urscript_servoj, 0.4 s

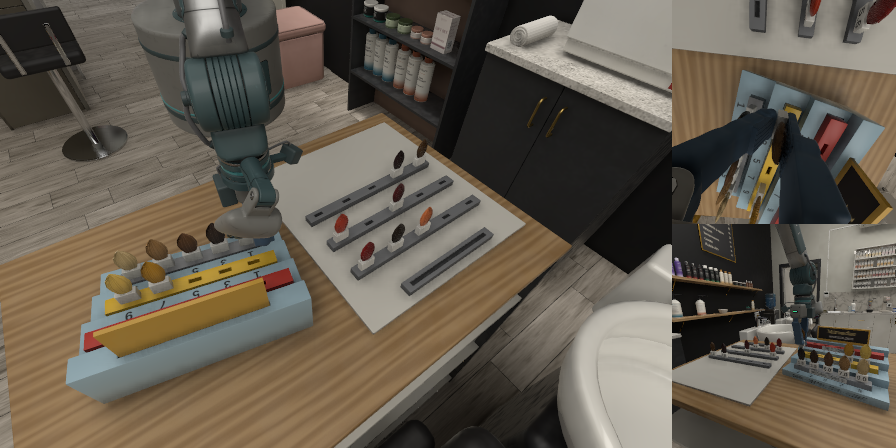R joints 19 53 90 0 37 83, 605 -193 112, -1 0 -100, 98 -20 -1, 11. Torso joints 382. Base. Camera 954 -311 551, -52 40 -76, 59 80 2
servoj([0.3253, 0.9285, 1.5733, 0.0034, 0.6451, 1.4432])
rq_move(224)
set_torso([0.382])
set_base([0.000, 0.000, 0.0000])

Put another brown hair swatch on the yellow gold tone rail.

servoj([0.4773, 0.9903, 1.4492, 0.0018, 0.7049, 1.3397])
rq_move(232)
